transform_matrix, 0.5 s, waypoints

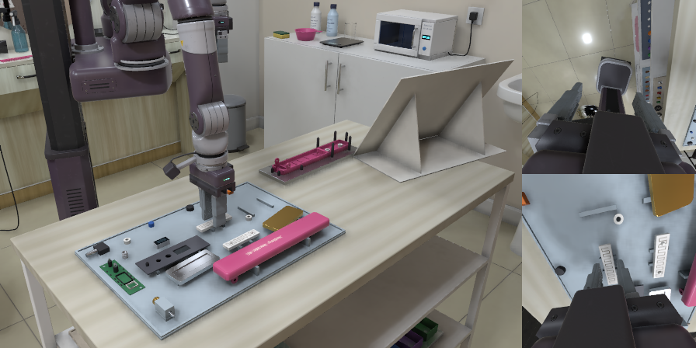R 142 -522 32, 0 1 -100, 39 -92 -1, 29. L 333 107 236, 0 0 -100, 0 -100 0, 94. Base. Camera -70 -1414 572, 30 85 -43, 94 -34 0
right matrix: 0.922 0.387 -0.004 0.142 0.387 -0.922 0.006 -0.522 -0.001 -0.007 -1.000 0.032; gripper: 0.029
left matrix: 1.000 0.000 -0.001 0.333 0.000 -1.000 0.001 0.107 -0.001 -0.001 -1.000 0.236; gripper: 0.094
base: 0.000 0.000 0.000

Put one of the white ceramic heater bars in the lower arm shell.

right matrix: 0.922 0.387 -0.004 0.142 0.387 -0.922 0.003 -0.521 -0.002 -0.005 -1.000 0.029; gripper: 0.000
left matrix: 1.000 0.000 -0.001 0.333 0.000 -1.000 0.000 0.108 -0.001 0.000 -1.000 0.236
